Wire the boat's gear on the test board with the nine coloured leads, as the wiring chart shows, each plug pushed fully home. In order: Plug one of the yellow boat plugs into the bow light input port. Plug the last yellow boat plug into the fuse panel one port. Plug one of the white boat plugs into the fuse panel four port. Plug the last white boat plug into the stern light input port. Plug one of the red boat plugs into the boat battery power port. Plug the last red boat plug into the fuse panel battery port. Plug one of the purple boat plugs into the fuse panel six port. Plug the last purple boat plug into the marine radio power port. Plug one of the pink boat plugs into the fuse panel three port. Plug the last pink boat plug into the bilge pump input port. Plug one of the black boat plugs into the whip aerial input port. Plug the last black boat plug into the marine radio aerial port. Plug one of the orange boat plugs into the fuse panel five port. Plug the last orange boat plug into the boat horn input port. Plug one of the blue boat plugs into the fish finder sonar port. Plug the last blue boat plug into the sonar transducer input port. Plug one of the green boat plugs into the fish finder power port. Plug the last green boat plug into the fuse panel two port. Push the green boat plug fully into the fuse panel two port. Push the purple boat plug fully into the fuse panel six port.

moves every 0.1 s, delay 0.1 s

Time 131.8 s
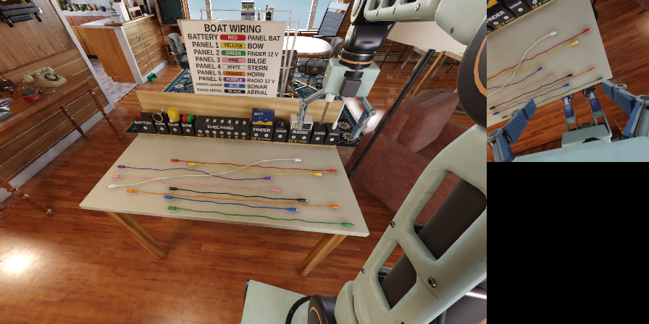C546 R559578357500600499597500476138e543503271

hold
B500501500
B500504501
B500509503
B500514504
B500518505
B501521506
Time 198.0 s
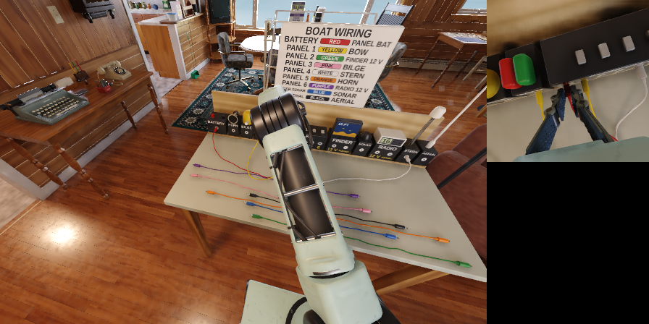C546 R536642434509593537597500476022e517549326

hold
R499498498500499500500
R496486493500497500500
R489474487500493500500
R473472480500486500500
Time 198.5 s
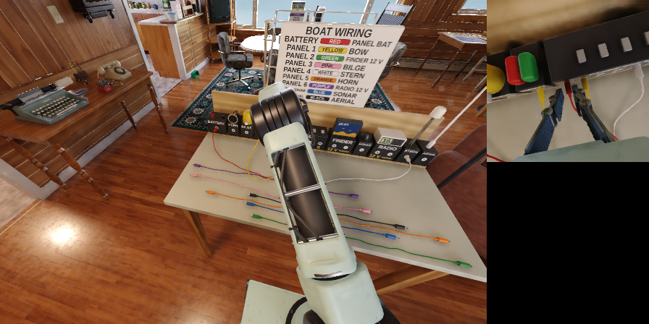C546 R534636431507592537598500481022e517544323

R457477474499479500500
R449485473499475500500
R446491475499473500500
R447496477499472500500
R447499478499472500500
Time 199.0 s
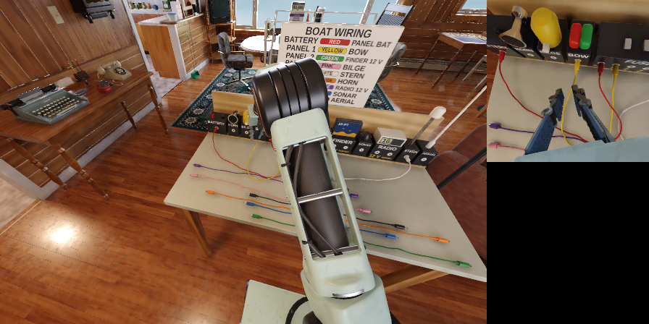C546 R508629418490593536596500526022e516530311

R449501478500473500500
R450503479500473500500
R450504480499474500500e497501500
R449506480499473500500e495504503
R447509480499473501500e494507506
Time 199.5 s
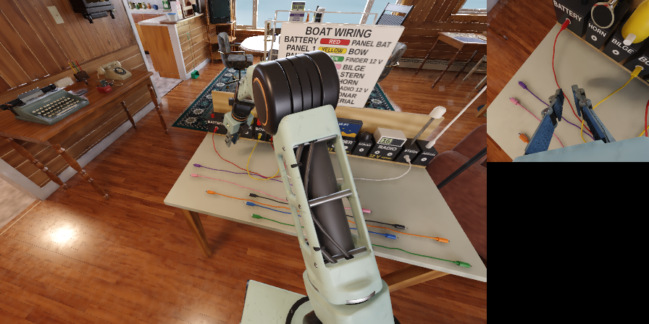C546 R480630406475593527571499570022e516528309

R447512480499473501500
R447516480500474500500
R448520482500475500500
R461522487500481501500
R476521493500488501500
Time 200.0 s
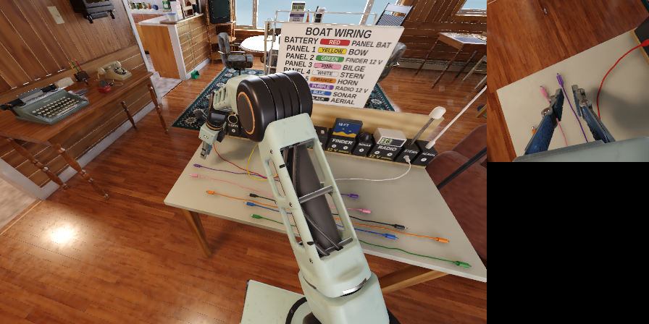C546 R454640396465593512533500594022e510537315

R490513498500494501500
hold
R501500500
R500499500500500500500
hold
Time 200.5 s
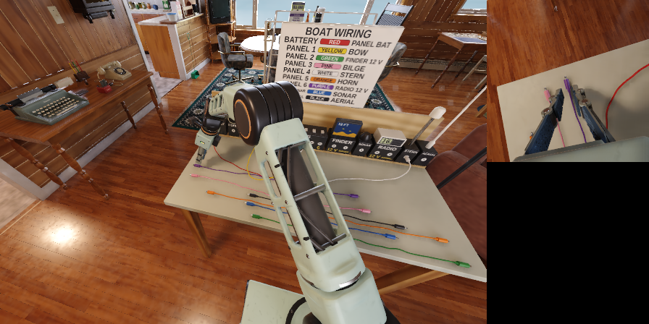C546 R451643396464593510528500596022e510539317

hold
R495512500499500498500
R491523501499500496500
R490526502499500496500
R493519502
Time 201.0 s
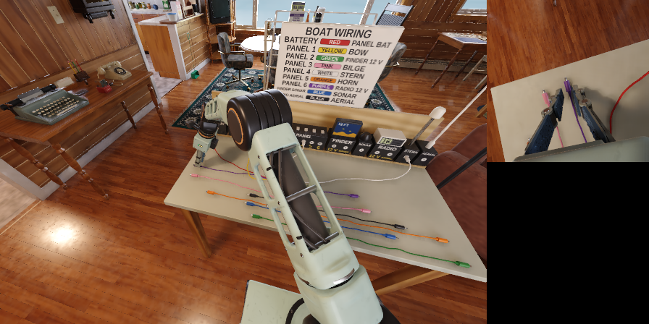C546 R448650396468594509527500596022e505545319

R497510501
hold
hold
hold
R500500500500500500486
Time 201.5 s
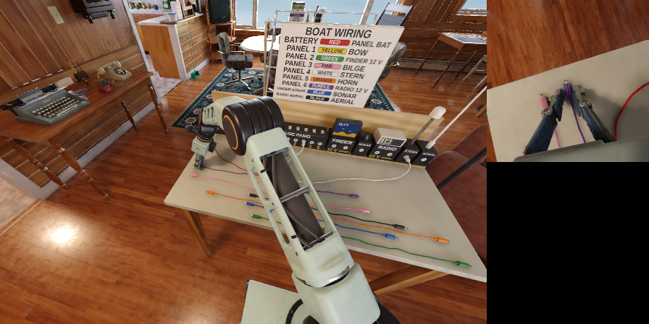C546 R447653396468594509527500596022e504547320

hold
hold
hold
R501498501
R504485505500502500495
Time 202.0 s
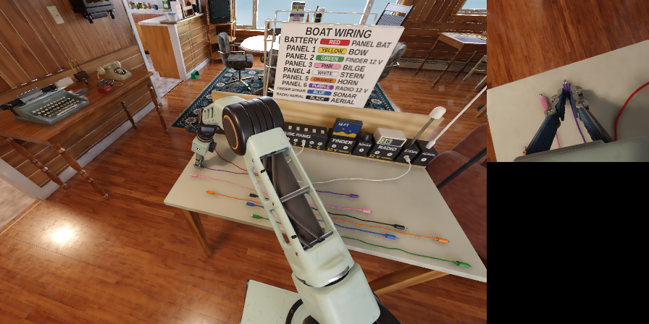C546 R447653396469594509527500596013e504547320

R511472509500506500500
R528464511501511500500
R545465511501514500500
R558469509500517501500
R562477506499518501500e521473485
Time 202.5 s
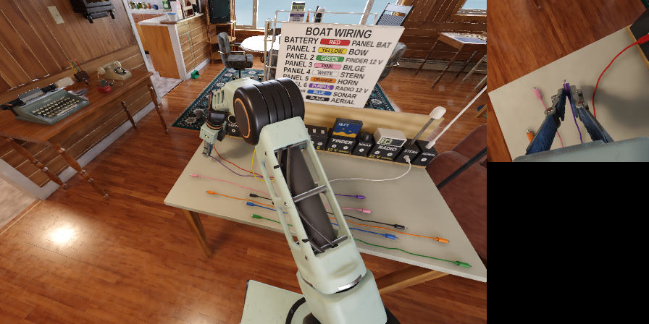C546 R465636402470594517547499588013e512535314

R565484504500519500500
R565487503500519499500
R566490502500520499500
R565493502500520500500
R566496502500521500500
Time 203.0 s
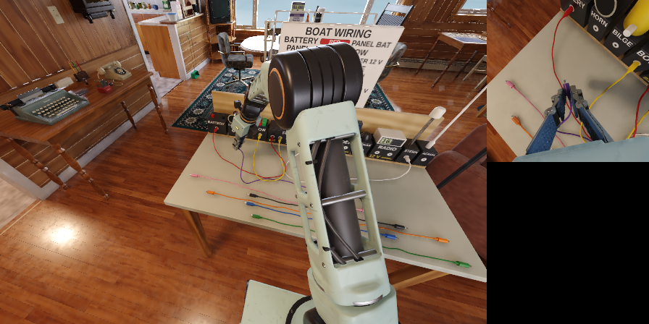C546 R500629403478594527576499565013e523523307

R566497501500521500500
R566498501501521500500
R566499501501521500500e510496497
R567501501500521500500e509500500
R567503501500521500500
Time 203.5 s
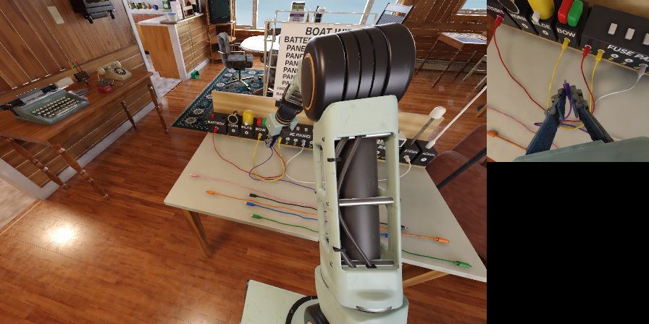C546 R536628404489593534595500531013e531520305

R567505502501520499500
R566506502501520499500
R567509503501519500500
R565511504501518500500
R561516506500517500500
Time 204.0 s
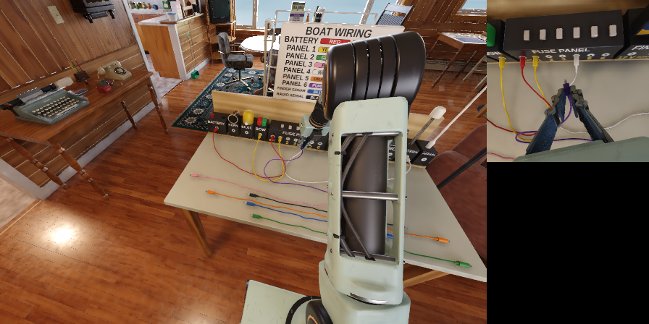C546 R572633406502593537600500494013e540524310

R556519508500516500500e514522522
R540522510501511500500e510522520
R523521511501507499500e506519516
R509513508
R502504503501501499500
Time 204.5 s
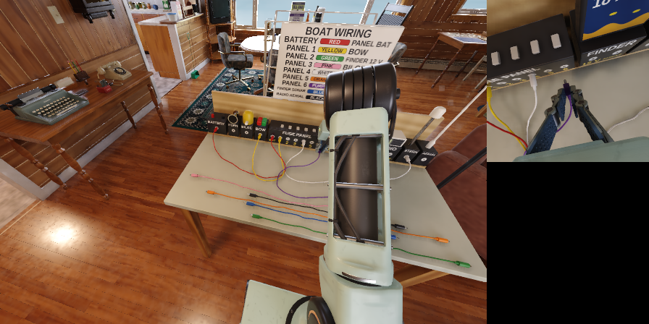C546 R591643410509593536597500476013e545535319

hold
hold
hold
R499500500
hold
R498500500
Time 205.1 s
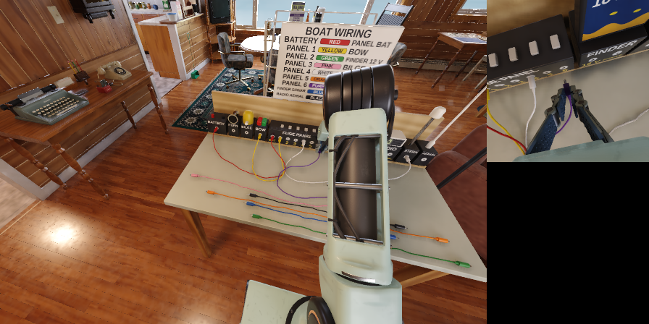C546 R591643411509593536597500476013e545535319

hold
hold
hold
R504500505
R507499511
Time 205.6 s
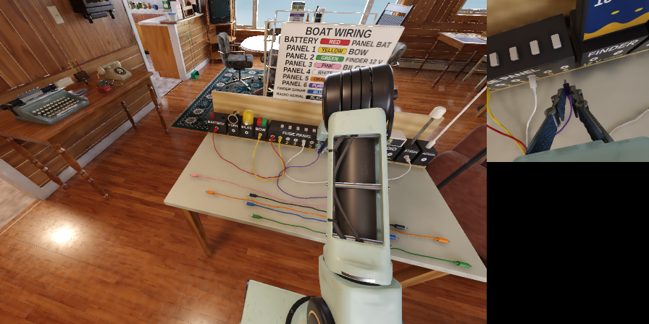C546 R591643411509593536597500476013e545535320

R508500513
R506500513
R505500513
R504500513
R504499514
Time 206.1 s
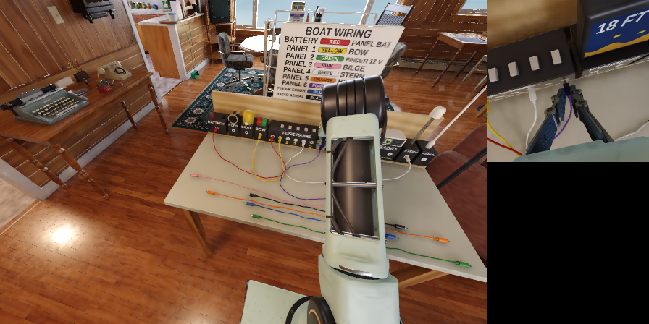C546 R594643418509593535597500476013e548541324

R504498515
R504497514
R502498510
R501498505
R500499501
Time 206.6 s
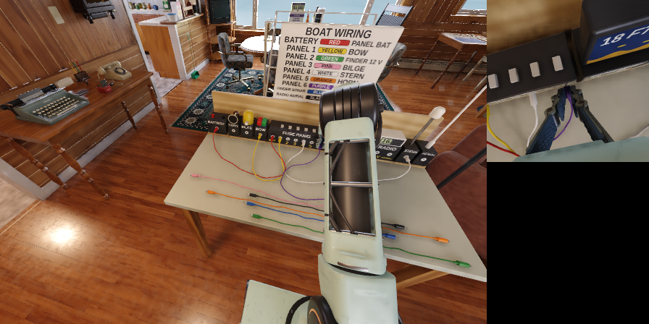C546 R595643420509593535597500476013e549543326

hold
hold
hold
R501499503
R501498504
R501498506
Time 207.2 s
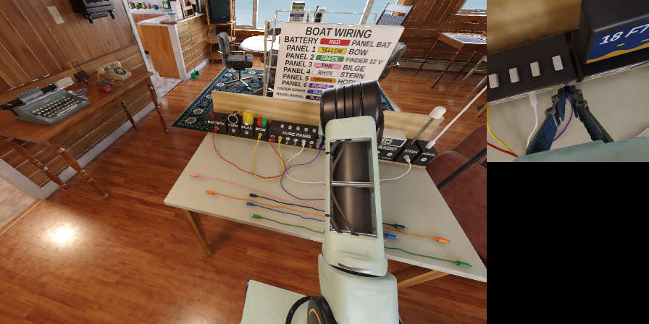C546 R594643420509593535597500476013e548543325

R502498507
R502498508
R502498509
R503498511
R503498511
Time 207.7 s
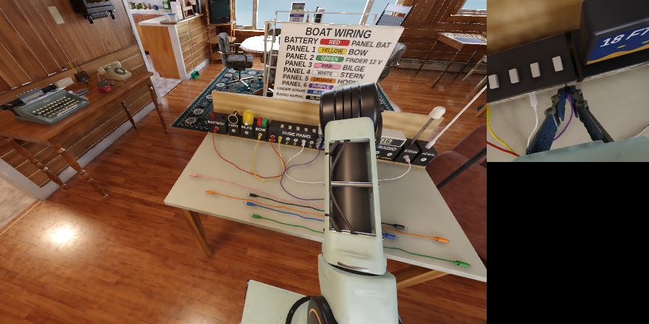C546 R595643421509594534597500476013e549544326

R500501501501500500500
R500500500502500499500
hold
hold
hold
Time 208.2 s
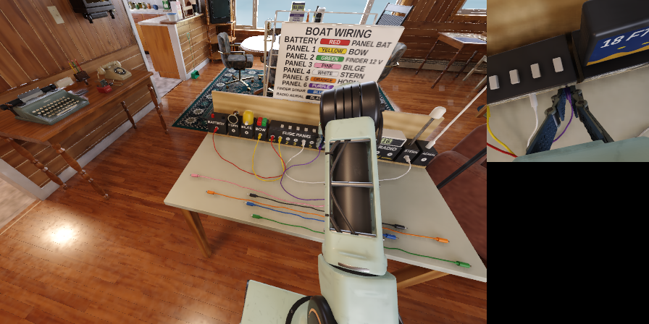C546 R595643420509593535597500476012e549543325

hold
R497499491502500500500
R495499481
R491501468
R490500465
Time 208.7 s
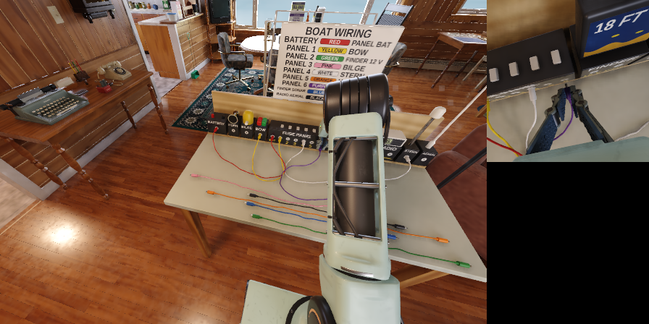C546 R593642413509592537597500476012e547536320

R490501462
R491502462
R491504463
R492507464
R492513466
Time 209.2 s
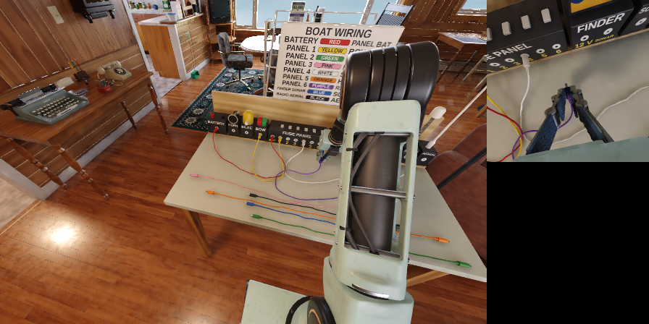C546 R588644393509592537597500476012e546524309

R493518472
R496519485
R499518495
R500511499
R500503500
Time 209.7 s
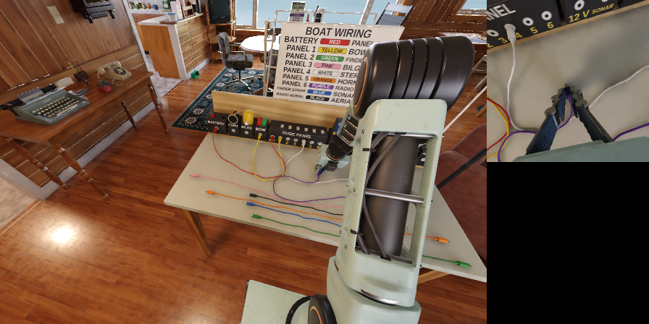C546 R586652386509593537597500476012e550523308

hold
hold
R500502500499500500515
R500502500499500500510
R500501500
R500499500
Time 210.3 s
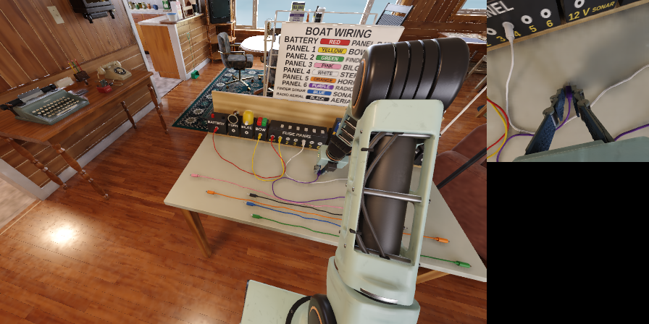C546 R586653385509593536597500476023e549523308

R499500498
R499501496
R499501496
hold
hold
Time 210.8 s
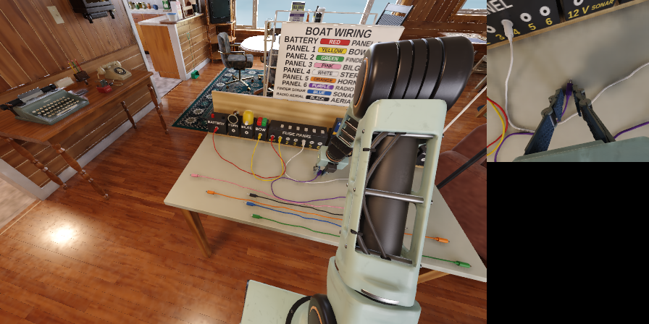C546 R585653384509593536597500476023e550523308

R500500500
hold
hold
hold
R501500500
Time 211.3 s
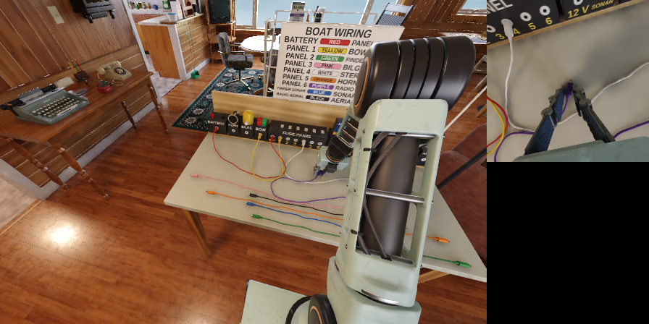C546 R585653384509593536597500476023e550523308

hold
hold
hold
R499492497500503500500
R498484494500507500500
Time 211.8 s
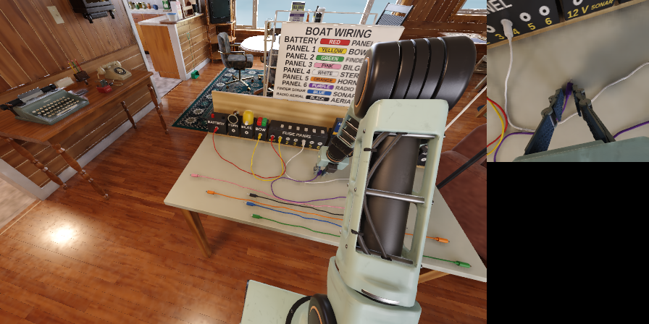C546 R586652383510593536597500474023e548522307

R497482494500514500500
R497487496500520500500
R496489499500523500500e455505504
R496490499500522500500
R496491501500518500500
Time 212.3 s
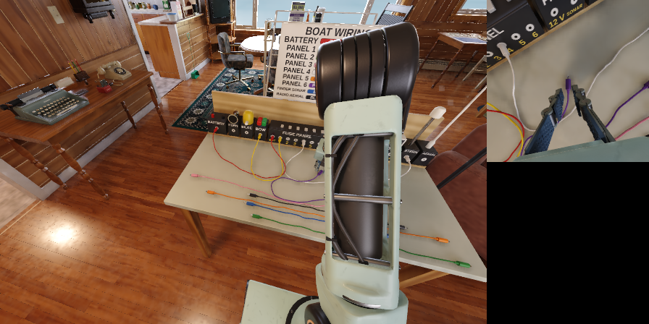C546 R584644382521593531582501443023e530522306

R497494500500513499500
R499498500500507499500
hold
hold
hold
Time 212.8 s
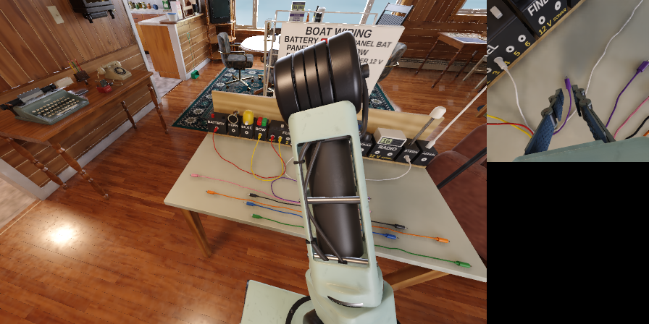C546 R583643382525593528575500433023e523524307

R502508503499501501500
R505516506498503502500
R507520507498503502500
R506518506498503502500
R504515504
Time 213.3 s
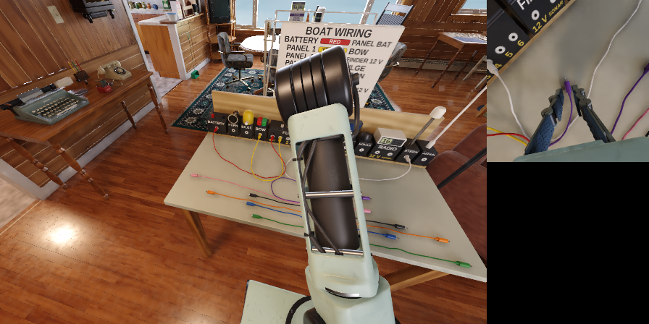C546 R586650384523594524572500430023e525530314

R503512503
hold
R500501500
hold
hold
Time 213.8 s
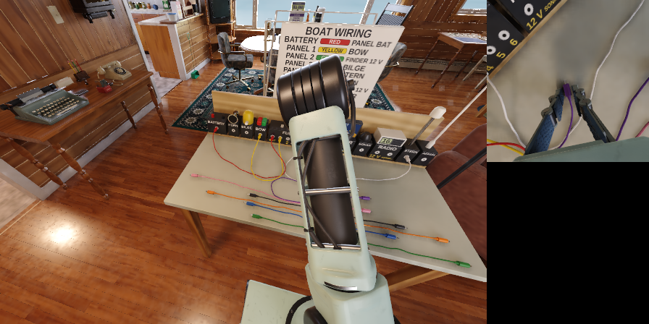C546 R586653385523594524571500430023e527531316

R500500500500500500485
hold
hold
hold
R500498501500499500500
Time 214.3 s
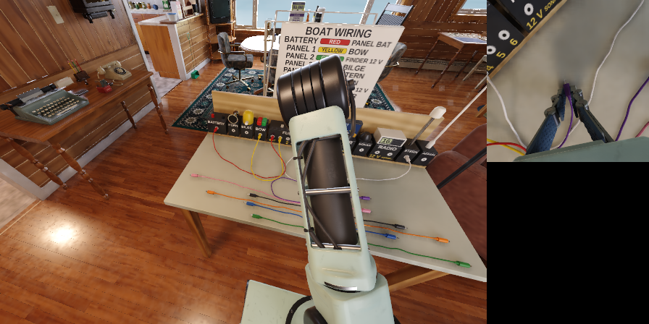C546 R586653385523594524571500430013e527531316

R501486506501495500500
R503473513501491499500
R505465523501484499500
R506467533501478499500
R508478542501475499500e527504507
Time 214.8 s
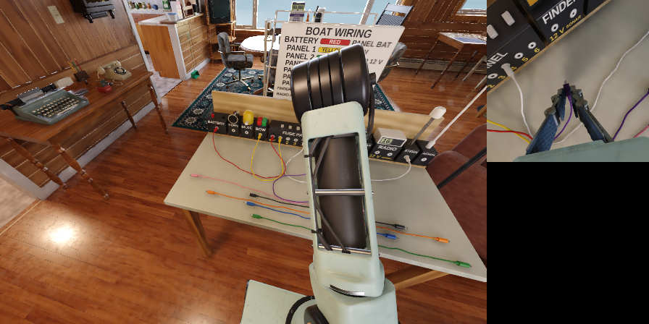C546 R588640395518594530586500448013e533527313

R508493545502475499500e529514515
R506509537502481500500
R505516524502488500500
R502512512
hold
